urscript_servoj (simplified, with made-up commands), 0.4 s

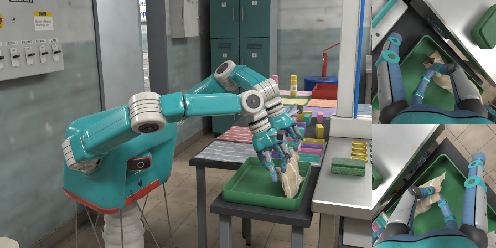R joints 130 34 -104 59 -69 68 41, 674 -77 98, 44 6 -90, -89 -11 -44, 0, tips 0 -6 121, 83 0 119, 0 8 121, -75 0 122. L joints 136 42 -113 72 -69 67 57, 651 134 98, 44 5 -90, 89 9 44, 0, tips 0 5 122, 75 0 122, 0 -8 122, -75 0 122. Torso joints 189. Base. Camera 1005 -1147 509, -50 83 -24, 86 51 -3
right: servoj([2.2746, 0.5985, -1.8168, 1.0276, -1.1993, 1.1819, 0.7236])
right: rq_move(254)
right: set_thumb([0.000, -0.006, 0.121])
right: set_index([0.083, 0.000, 0.119])
right: set_middle([0.000, 0.008, 0.121])
right: set_ring([-0.075, 0.000, 0.122])
left: servoj([2.3758, 0.7259, -1.9654, 1.2519, -1.2034, 1.1657, 1.0032])
left: rq_move(255)
left: set_thumb([0.000, 0.005, 0.122])
left: set_index([0.075, 0.000, 0.122])
left: set_middle([0.000, -0.008, 0.122])
left: set_ring([-0.075, 0.000, 0.122])
set_torso([0.189])
set_base([0.000, 0.000, 0.0000])

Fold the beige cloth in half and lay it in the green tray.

right: servoj([2.2981, 0.5637, -1.7913, 0.9258, -1.1775, 1.2423, 0.6689])
right: rq_move(255)
right: set_thumb([0.000, 0.011, 0.109])
right: set_index([0.084, 0.000, 0.118])
right: set_middle([0.000, -0.017, 0.101])
right: set_ring([-0.076, 0.000, 0.122])
left: servoj([2.3994, 0.7297, -1.9434, 1.1933, -1.1834, 1.2209, 0.9499])
left: set_thumb([0.000, -0.014, 0.108])
left: set_index([0.076, 0.000, 0.122])
left: set_middle([0.000, 0.019, 0.100])
left: set_ring([-0.076, 0.000, 0.122])
set_base([0.000, 0.000, 0.0002])
